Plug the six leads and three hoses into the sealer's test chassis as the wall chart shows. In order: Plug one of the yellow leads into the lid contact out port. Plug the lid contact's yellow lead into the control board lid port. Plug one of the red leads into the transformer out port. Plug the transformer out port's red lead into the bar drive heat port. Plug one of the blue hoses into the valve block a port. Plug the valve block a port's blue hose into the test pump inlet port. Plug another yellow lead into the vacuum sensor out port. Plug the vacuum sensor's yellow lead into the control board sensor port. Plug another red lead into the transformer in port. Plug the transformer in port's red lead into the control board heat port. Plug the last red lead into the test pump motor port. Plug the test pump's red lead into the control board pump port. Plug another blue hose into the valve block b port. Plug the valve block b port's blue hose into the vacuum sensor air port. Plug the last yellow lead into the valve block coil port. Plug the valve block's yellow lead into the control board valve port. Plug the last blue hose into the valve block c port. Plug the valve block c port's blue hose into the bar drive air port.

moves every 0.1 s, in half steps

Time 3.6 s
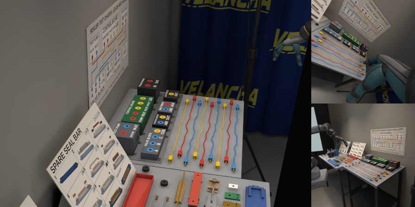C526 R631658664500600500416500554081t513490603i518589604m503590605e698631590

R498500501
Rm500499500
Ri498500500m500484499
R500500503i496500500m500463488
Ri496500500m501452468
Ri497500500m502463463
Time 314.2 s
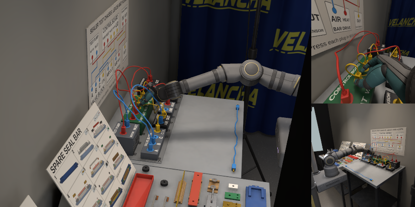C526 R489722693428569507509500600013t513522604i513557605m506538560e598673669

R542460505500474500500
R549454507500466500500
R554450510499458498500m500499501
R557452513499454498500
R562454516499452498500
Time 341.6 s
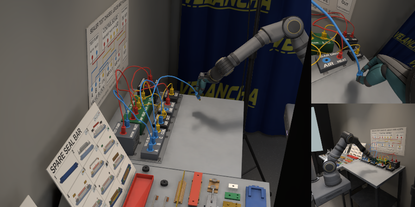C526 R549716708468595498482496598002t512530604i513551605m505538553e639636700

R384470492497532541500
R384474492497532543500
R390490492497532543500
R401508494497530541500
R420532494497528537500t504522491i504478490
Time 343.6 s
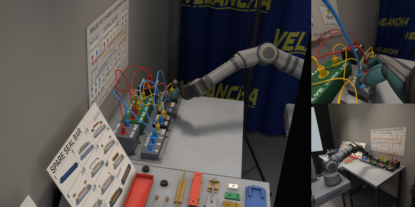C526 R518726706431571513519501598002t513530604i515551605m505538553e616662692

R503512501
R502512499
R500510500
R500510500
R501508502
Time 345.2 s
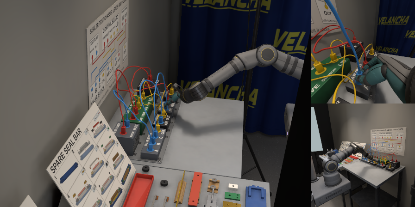C526 R518730706430570513520501598002t515530604i513551605m505538553e615664692

R499524496
R496522495
R496520493t502533482
hold
R498516492
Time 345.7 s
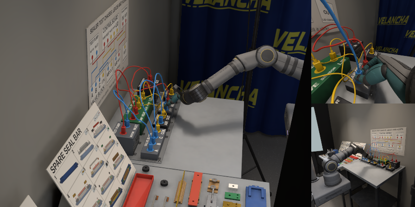C526 R518731706430570513520501598001t518530604i513551605m505538553e615665691

hold
hold
R496510495
Rt500532482
hold
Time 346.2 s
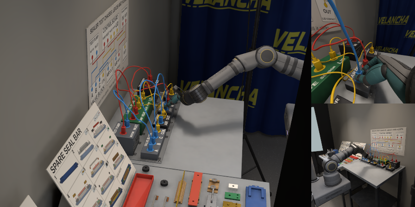C526 R518732706430570513520501598001t517531604i513551605m505538553e615665691

hold
R497504499
R498500501t499525488i505474487
R498498501t499509497i501490497
R501498502t500499500i500501500
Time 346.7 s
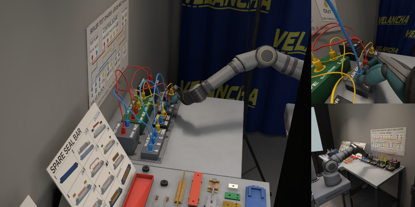C526 R518732706430571513520501598002t516530604i513552605m505538553e615665691

Ri500501500
Rt500498500i500501500
Rt500498500i500501500
Rt500494500i500504500m500500501
Rt498493500i500505500m500501503
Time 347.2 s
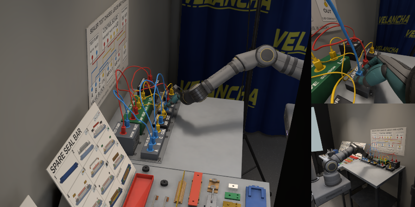C526 R518732706430571512519502598009t516526605i513556605m505538553e615664692

Rt497495500i500503500m500499504
R501498502i500500499m500500505
R504494501i500498500m500500505
R513486500t499500500m500500503
R527474498499498498500e517476534
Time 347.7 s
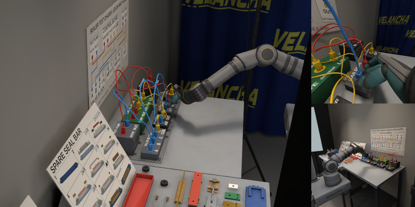C526 R519731706430571512519502598013t513522605i513557605m505538560e616663692

R541460497499494498500m500500501e531472568
R558444504500488500500m500500501e551460597
R573430516499482503500e571442603
R584424538499474503500m500500501e594418595
R593426558501468502500e616404580
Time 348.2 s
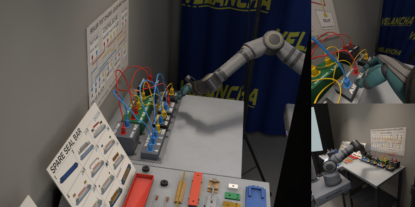C526 R531720708429571505510503599013t513522605i513557605m506538561e625655707

R598434580500462500500
R602442593500460500500m500499501
R596450593499462498500
R587458585499466498500
R568470566499474498500m500500501e594454503
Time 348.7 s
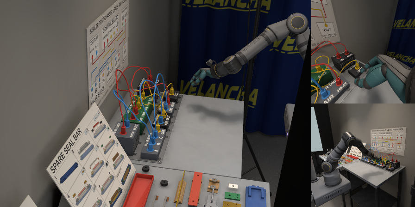C526 R548709724430570488486502599012t513522605i513557605m506537562e650637715

R546480546499482498500e567474506
R528488529e542492512
Re523500513
hold
hold
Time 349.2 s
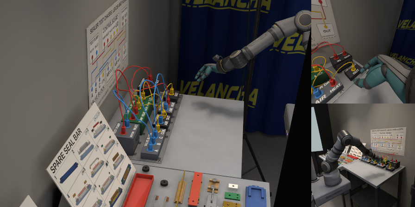C526 R553707728431571484480503598012t513522605i513557605m506537562e659634717

R501500504
R501500502
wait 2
B501500500
B508505500
B520512500
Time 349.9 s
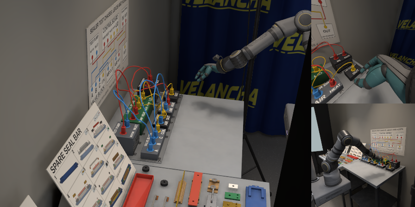C526 R553707729431571484480503598012t513522605i513557605m506537562e658634717

B530518500
B531518500
B521513500
hold
hold
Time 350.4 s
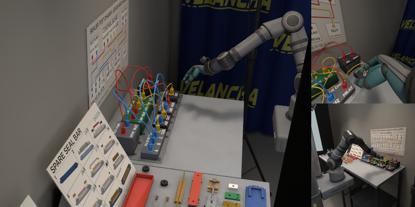C526 R539708724431571484480502598012t513522605i513557605m506537562e646634712

hold
hold
hold
hold
hold
R498498501502496499500t500498500i500502500
